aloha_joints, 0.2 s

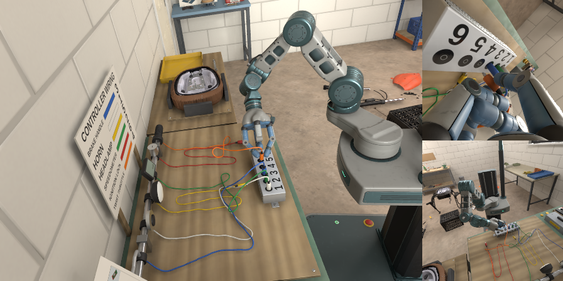R joints 59 -44 32 116 -65 37 -72, 449 43 97, -13 78 -61, -5 61 79, 0, tips 0 18 133, 16 0 161, 0 -20 97, -12 0 158. Torso joints 541. Base. Camera 439 866 790, 17 -78 -60, -98 -12 -12
[1.021, -0.763, 0.566, 2.016, -1.127, 0.645, -1.258, 0.00, 0.000, 0.018, 0.133, 0.016, 0.000, 0.161, 0.000, -0.020, 0.097, -0.012, 0.000, 0.158, 0.541, 0.000, 0.000, 0.000]

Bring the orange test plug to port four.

[1.061, -0.795, 0.698, 1.958, -1.195, 0.608, -1.328, 0.00, 0.000, 0.025, 0.126, 0.001, 0.000, 0.153, 0.000, -0.023, 0.098, 0.001, 0.000, 0.150, 0.542, 0.000, 0.000, 0.000]
